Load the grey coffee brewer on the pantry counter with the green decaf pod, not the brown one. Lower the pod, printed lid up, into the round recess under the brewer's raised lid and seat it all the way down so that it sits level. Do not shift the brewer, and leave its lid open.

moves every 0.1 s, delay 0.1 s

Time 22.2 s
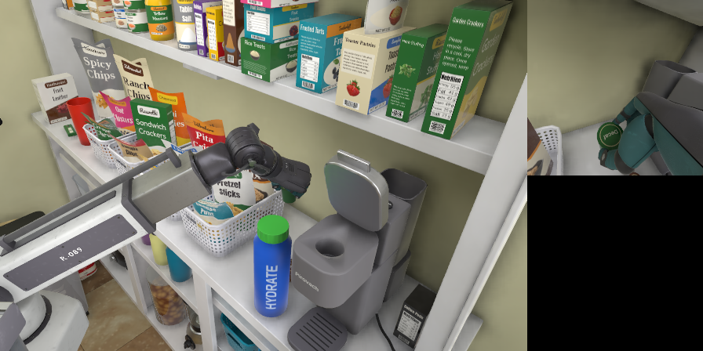C532 R516626439502588548600499497022t515514622i515569623m507532572r492529565l483531557e464593405

R489464460499518500500
R490465459500518501500
R491467457500518501500
R493470455499518500500
R494473453499518500500
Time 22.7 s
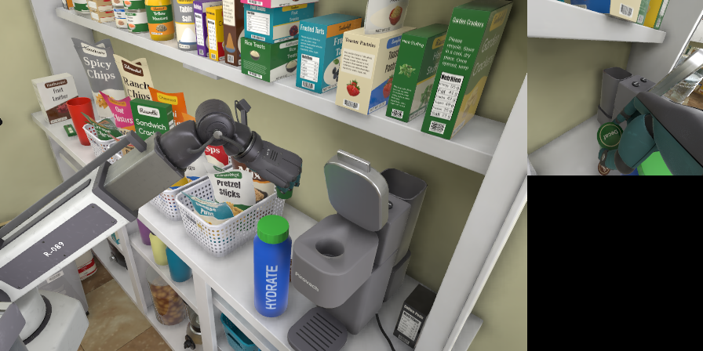C532 R512607416517588545593500464022t515514622i515569623m507532570r492529564l483531556e455578395

R497477451499519500500
R500481449499519500500
R503488448499519501500
R506495447499519501500
R509502448499518500500
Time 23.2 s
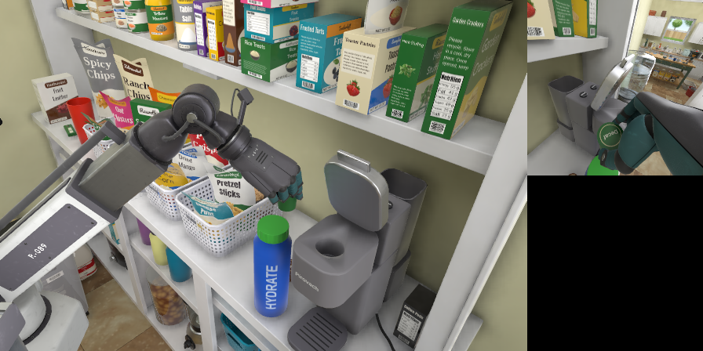C532 R513597387531588536576500435022t515514622i515569623m507532570r492529564l483531556e455570382

R510507451499517500500
R508508460499514500500
R506507471499510500500
R504504484499506500500
hold
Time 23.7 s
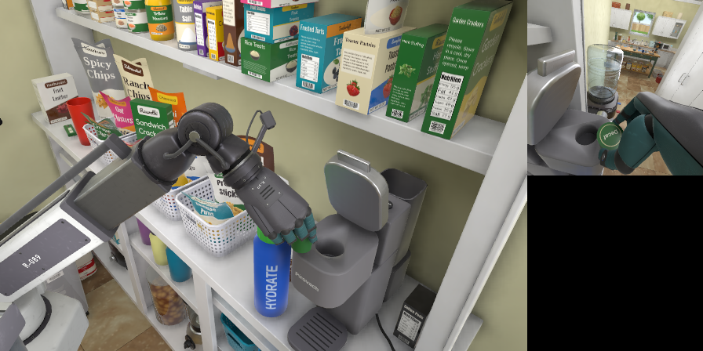C532 R518600365539588527557500418022t515514622i515569623m507532570r492529564l483531556e460573373

R500500500
hold
hold
R505500505
R513501510501500500500
